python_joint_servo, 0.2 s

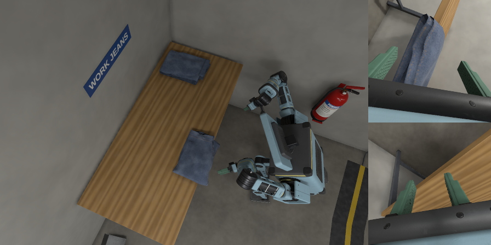R joints 156 72 -83 137 -78 108 -75, 386 -329 973, 31 -17 -94, 65 76 8, 50. L joints 156 4 -139 133 47 -103 73, 512 162 834, 87 39 -29, 23 20 95, 106. Torso joints 259. Base. Camera 690 635 2562, 8 -42 -90, -98 -19 0
right.servo_j([2.729, 1.253, -1.452, 2.385, -1.362, 1.890, -1.301])
right.gripper.move(0.050)
left.servo_j([2.723, 0.067, -2.421, 2.313, 0.829, -1.790, 1.271])
left.gripper.move(0.106)
torso.move(0.259)
base.move(0.000, 0.000, 0.000)

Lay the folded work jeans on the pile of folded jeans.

left.servo_j([2.675, 0.020, -2.533, 2.309, 0.704, -1.829, 1.297])
left.gripper.move(0.107)
